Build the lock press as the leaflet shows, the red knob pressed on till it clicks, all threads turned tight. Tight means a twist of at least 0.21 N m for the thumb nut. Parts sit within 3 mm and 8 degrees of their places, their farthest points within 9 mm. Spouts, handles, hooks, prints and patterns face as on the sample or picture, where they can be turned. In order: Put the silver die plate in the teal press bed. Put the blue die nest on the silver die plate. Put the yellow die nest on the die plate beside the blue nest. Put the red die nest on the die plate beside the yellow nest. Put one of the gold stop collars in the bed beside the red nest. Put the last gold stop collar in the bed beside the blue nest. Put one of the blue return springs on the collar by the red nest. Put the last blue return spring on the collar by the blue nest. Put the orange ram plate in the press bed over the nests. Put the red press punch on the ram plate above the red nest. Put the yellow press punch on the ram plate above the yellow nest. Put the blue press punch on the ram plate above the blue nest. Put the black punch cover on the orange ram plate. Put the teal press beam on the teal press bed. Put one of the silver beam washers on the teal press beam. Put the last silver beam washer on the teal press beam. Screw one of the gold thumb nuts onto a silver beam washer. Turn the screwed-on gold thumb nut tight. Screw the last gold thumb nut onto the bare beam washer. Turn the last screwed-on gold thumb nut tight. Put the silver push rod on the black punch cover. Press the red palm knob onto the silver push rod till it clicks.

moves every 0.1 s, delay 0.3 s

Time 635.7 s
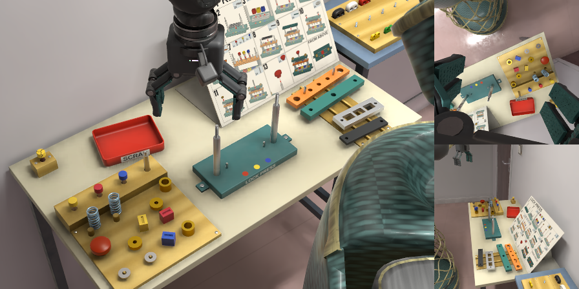C545 R493673446499600500400499505112e602623498

hold
B499500503
B496500512
B493500525
R499500498 B490500537
B486499548
R499500499 B483499557
B481499564
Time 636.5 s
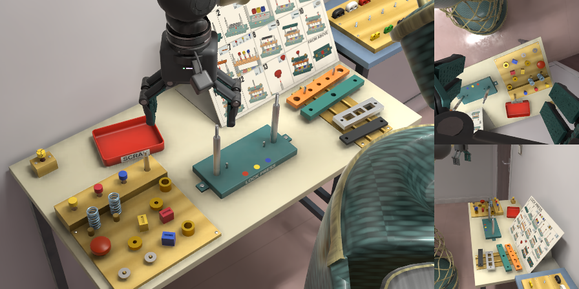C545 R489673437499600500400499499112e594623496

B480499570
B478498574
B477498577
B477498575
B479498572
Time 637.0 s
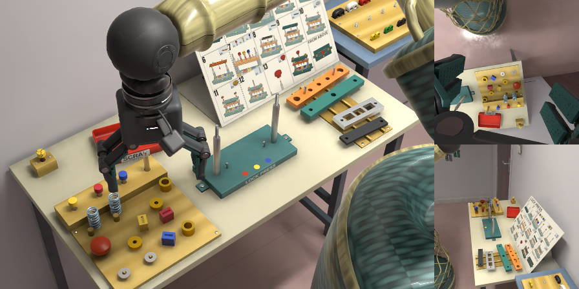C545 R477673402500600499404499474112e565623486

B480499569
B481499562
B483499555
B487499546
B490499536
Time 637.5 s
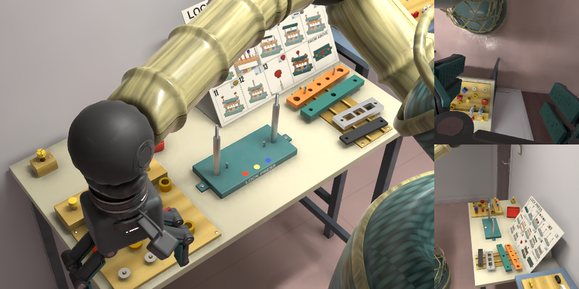C545 R475673362500600500414500449112e537623466

R500500502 B493499524
B496500512
R501500501
R500500502
hold
